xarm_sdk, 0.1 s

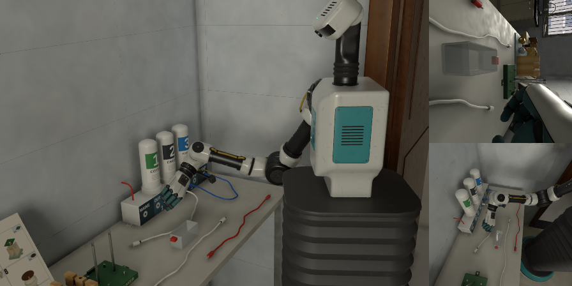R 567 -232 911, 67 8 -73, -12 99 0, 11, tips 17 29 106, 17 65 108, 7 44 75, -10 41 66, -21 39 60. Base. Camera 225 1166 1646, 10 -94 -33, -99 -9 -4
arm.set_servo_cartesian([567.2, -232.4, 911.4, -180.0, 42.8, -173.2])
arm.set_gripper_position(95)
arm.move_thumb(17.2, 28.8, 106.2)
arm.move_index(17.5, 65.4, 108.1)
arm.move_middle(6.6, 43.6, 74.6)
arm.move_ring(-9.6, 40.7, 65.6)
arm.move_little(-21.4, 39.2, 59.8)
base.move(0.0, 0.0, 0.0)

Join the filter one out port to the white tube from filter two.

arm.set_servo_cartesian([580.2, -173.8, 913.6, -180.1, 43.3, -166.8])
arm.set_gripper_position(94)
arm.move_thumb(17.2, 28.7, 106.2)
arm.move_index(17.4, 64.9, 108.0)
arm.move_middle(6.6, 43.6, 74.7)
arm.move_ring(-9.6, 40.8, 65.8)
arm.move_little(-21.0, 39.3, 59.0)
